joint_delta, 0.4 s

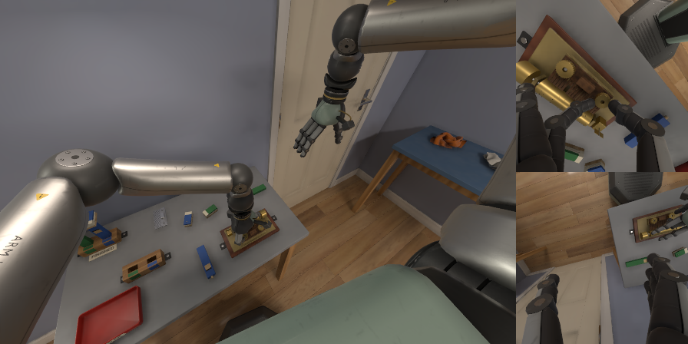R joints -29 135 31 103 -74 36 42, 502 -379 350, 0 0 -100, 0 100 0, 126, tips 0 -75 145, 23 74 147, 0 74 147, -23 74 147. L joints 91 -3 -110 94 -70 0 147, 419 -78 67, 0 1 -100, -77 63 0, 19, tips 0 19 144, 23 -96 135, 0 -18 146, -23 -96 135. Torso joints 785. Base. Camera 132 -30 694, 66 -23 -71, -34 -94 0

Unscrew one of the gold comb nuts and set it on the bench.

R497498500502503496502500 L547482444513566537029506t500504501i500493494m500497501r500493494 T503 B500500500
